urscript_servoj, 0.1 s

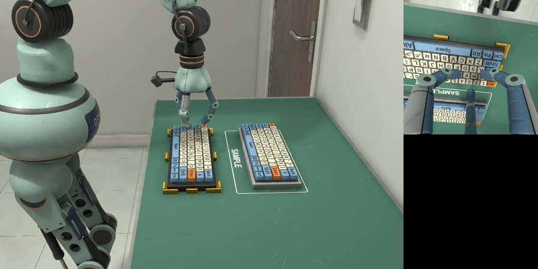R joints 23 28 119 4 29 -93, 390 -167 80, 0 0 -100, 39 92 0, 42, tips 0 -30 144, 25 14 143, -25 14 143. Torso joints 317. Base. Camera 380 -1203 540, 3 90 -43, 100 -3 0
servoj([0.3991, 0.4835, 2.0773, 0.0635, 0.5077, -1.6267])
rq_move(180)
set_thumb([0.000, -0.030, 0.144])
set_index([0.025, 0.014, 0.143])
set_middle([-0.025, 0.014, 0.143])
set_torso([0.317])
set_base([0.000, 0.000, 0.0000])

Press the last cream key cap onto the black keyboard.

servoj([0.4442, 0.3922, 2.1038, 0.0605, 0.5770, -1.6668])
rq_move(130)
set_thumb([0.000, -0.042, 0.145])
set_index([0.037, 0.021, 0.145])
set_middle([-0.036, 0.021, 0.146])
set_base([0.000, 0.000, 0.0001])
